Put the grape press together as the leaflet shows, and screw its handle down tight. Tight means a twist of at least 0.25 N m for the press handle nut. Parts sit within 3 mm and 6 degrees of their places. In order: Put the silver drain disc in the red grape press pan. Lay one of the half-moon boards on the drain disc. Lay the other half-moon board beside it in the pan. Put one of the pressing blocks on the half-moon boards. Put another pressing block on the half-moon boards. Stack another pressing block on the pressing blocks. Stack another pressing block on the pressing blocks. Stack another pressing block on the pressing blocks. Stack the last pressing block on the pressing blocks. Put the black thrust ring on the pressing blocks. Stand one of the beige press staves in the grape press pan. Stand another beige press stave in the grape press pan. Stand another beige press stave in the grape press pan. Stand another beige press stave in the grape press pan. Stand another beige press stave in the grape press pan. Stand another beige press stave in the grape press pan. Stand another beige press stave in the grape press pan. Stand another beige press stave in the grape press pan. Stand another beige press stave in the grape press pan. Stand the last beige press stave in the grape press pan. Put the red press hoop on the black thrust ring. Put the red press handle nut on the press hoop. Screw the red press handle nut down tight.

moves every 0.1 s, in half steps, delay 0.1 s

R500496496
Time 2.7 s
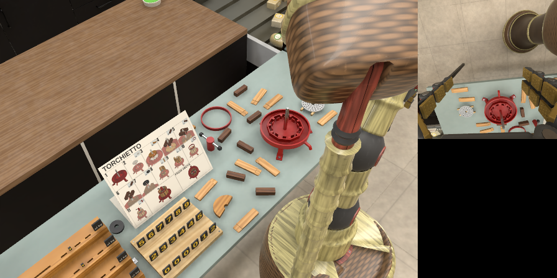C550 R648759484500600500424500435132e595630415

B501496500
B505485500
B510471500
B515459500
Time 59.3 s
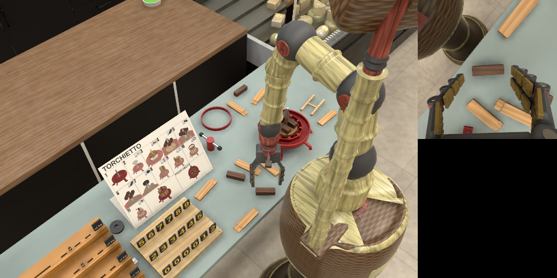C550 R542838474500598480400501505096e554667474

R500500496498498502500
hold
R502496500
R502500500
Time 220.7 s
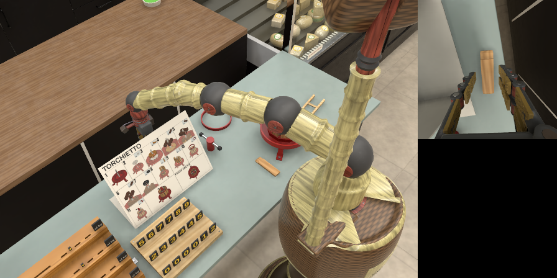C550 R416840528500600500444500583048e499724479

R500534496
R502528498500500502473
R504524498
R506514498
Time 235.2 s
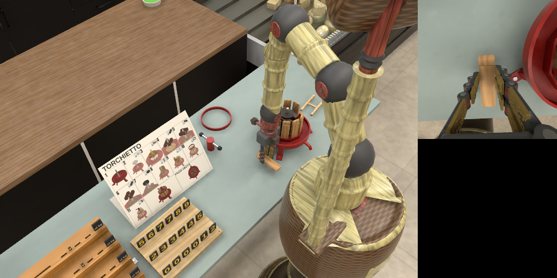C550 R546838509498600502572500570031e554665495

R545408509511472515500
R551414515511472517500e584440450
R560412526513468521500e595442452
R572412537516464527500
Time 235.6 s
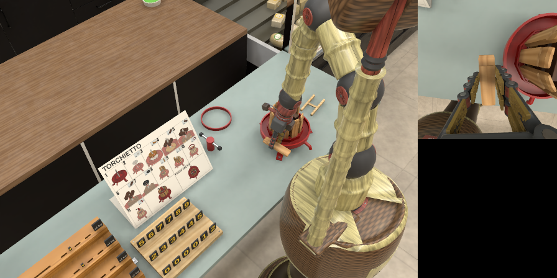C550 R554817512486599509556500583031e573648480

R577422541516466531500
R581432544514468533500
R581450550512470537500
R582464558511470541500
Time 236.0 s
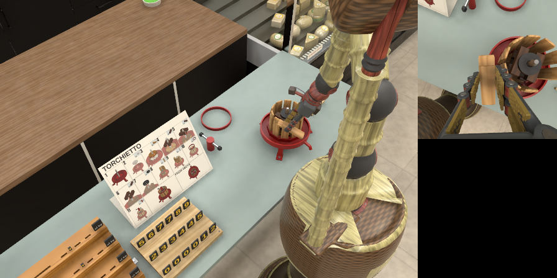C550 R570801520461591514533500594031e595641470

R580480560509472545500
R574494559507474549500
R568504557505476550500
R557514552505480548500
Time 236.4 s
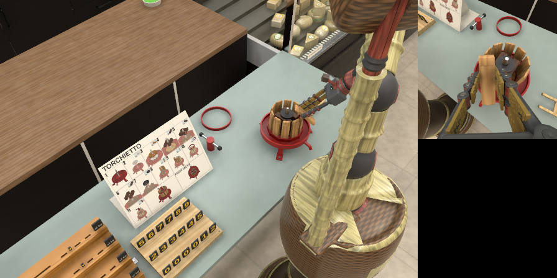C550 R588796534428569507510501599031e623658488

R539524545503482546500
R525532538499484546500
R518536537499484546500
R504546534497486548500
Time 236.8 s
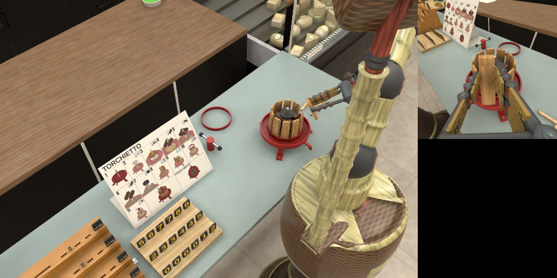C550 R597800544410544498498500600031e635677501

R486556529494488552500
R473556518495492550500
R470544506495496538500
R474528496497498522500
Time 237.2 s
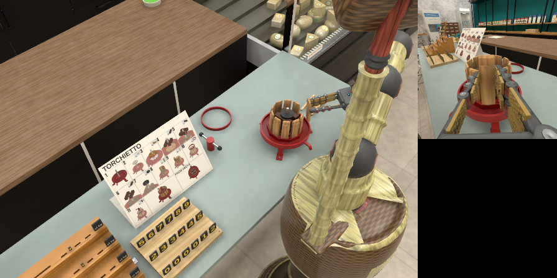C550 R596810551401510488488500599031e641711515

R484510495499500510500
hold
hold
hold
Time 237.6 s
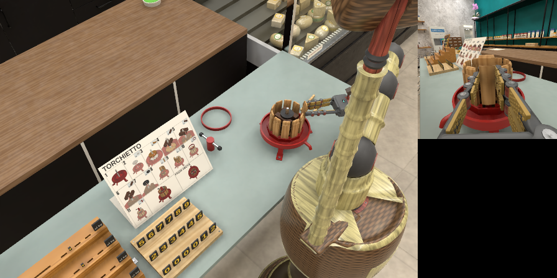C550 R593814551401499487487499599031e641721517

hold
R498498498
R496498498
hold
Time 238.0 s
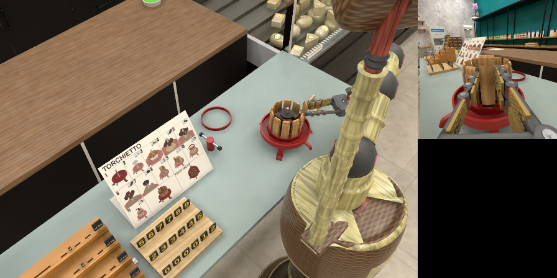C550 R593814551401499487487500599031e640721518

R496496498
hold
hold
R492498495
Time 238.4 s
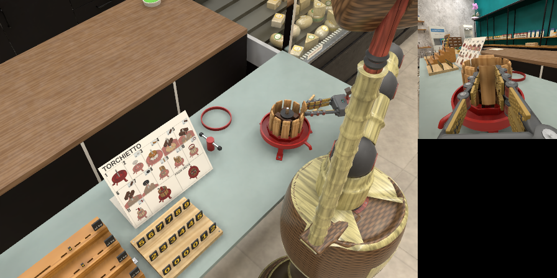C550 R592814551401499487487500599031e640721518

R486502495498500500500
R488504495
R496506496
R500512496
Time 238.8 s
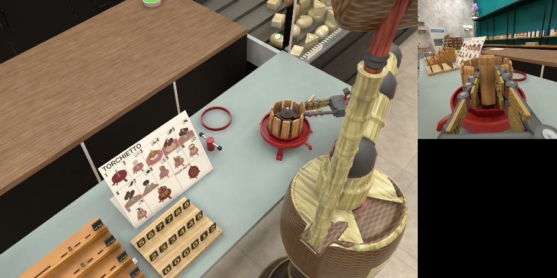C550 R590815551401499487487501599031e639721518

R500514496
R500508496
R498508496
hold
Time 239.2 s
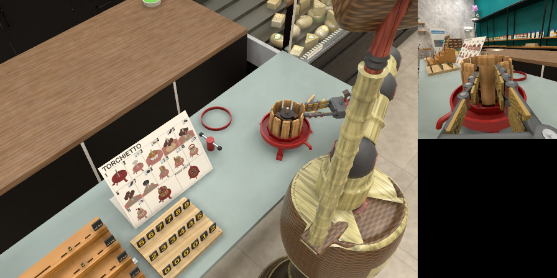C550 R591817551401497487487500599031e639724519

hold
R496496496
R496486496
hold
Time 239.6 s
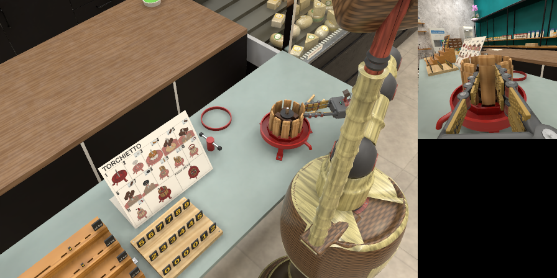C550 R590817551401498487487501599031e639724519

R500490494
hold
hold
hold
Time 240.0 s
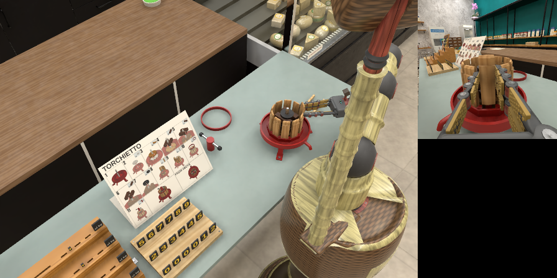C550 R590816550401499487487501599031e639722518

hold
R500494498
hold
hold
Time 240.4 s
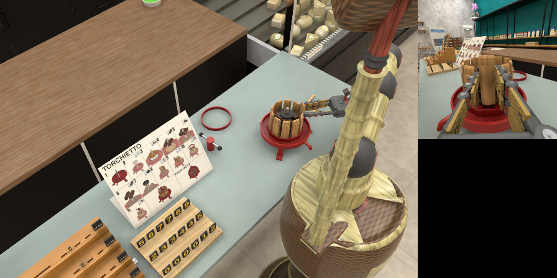C550 R590815551401499487487501599031e639721518

hold
hold
hold
hold
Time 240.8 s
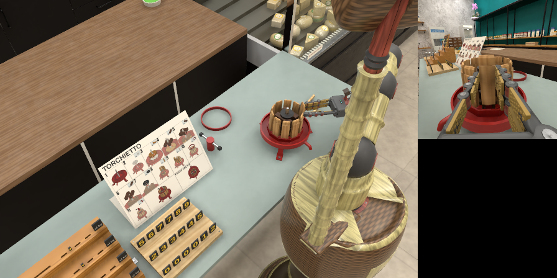C550 R590815551401499487487501599031e639721518

hold
hold
R500496496502500496500
R500498496502500494500
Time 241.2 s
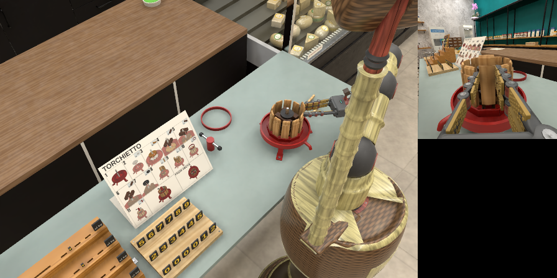C550 R590815551401499487487501599031e639721518

R500500496
R500504496
R500510498
R500514498
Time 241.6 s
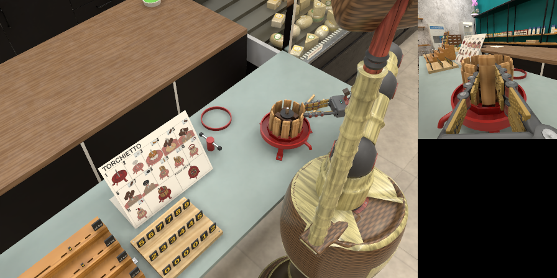C550 R591816550401502487487500599031e639720518

hold
R498502496
hold
hold
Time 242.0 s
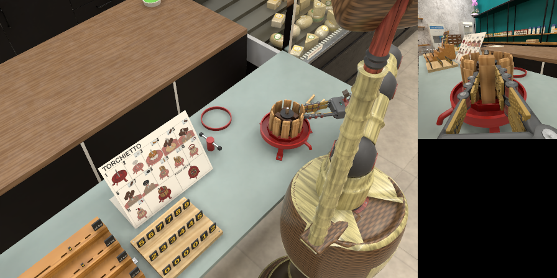C550 R591819550401502487487500599031e639723518

R498508498
R498520498500500500510
R500516498500500500504
hold
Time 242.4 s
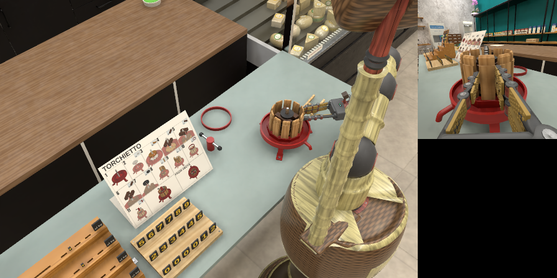C550 R591822550401502487487500599031e639725519

hold
hold
hold
hold
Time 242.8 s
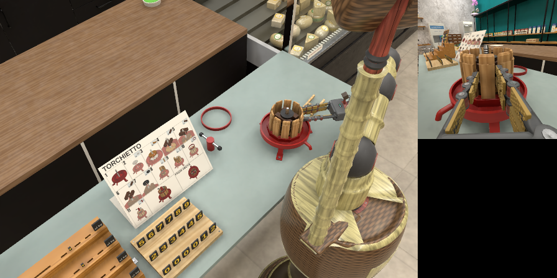C550 R591822551401502487487500599035e639726519

hold
hold
hold
hold
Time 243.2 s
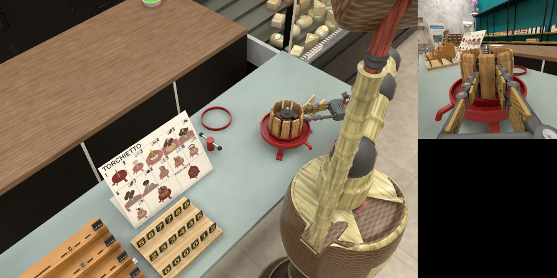C550 R591822551401502487487500599035e639726519

hold
hold
hold
R524496500
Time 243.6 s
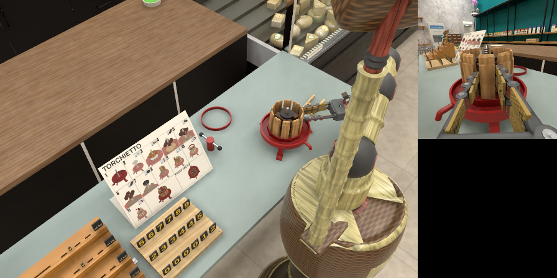C550 R591822551401502487487500599035e639726519

R545496511500500498489
R533492546503504492500
R498492582503510482500
R459494601502518464500
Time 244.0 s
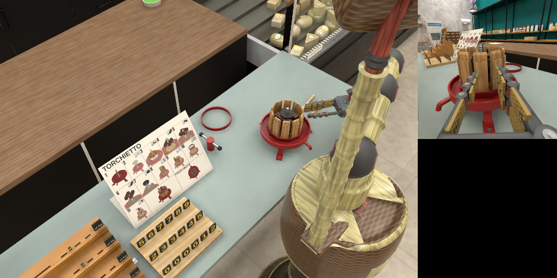C550 R597821558401506489489500599035e642727518

R429498601504524448500
R406500586502524436500
R391510563501520432500
R385516546498516436500
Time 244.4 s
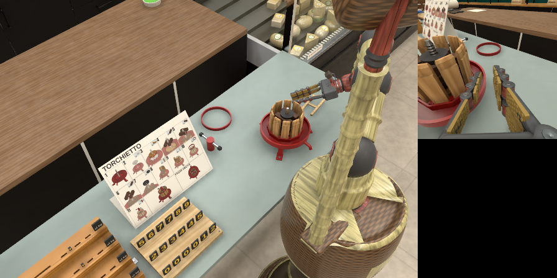C550 R581823578410543503504501600024e629708521

R381520536498512442500
R378522530498510448500
R378522526497506454500
R376522522497504458500
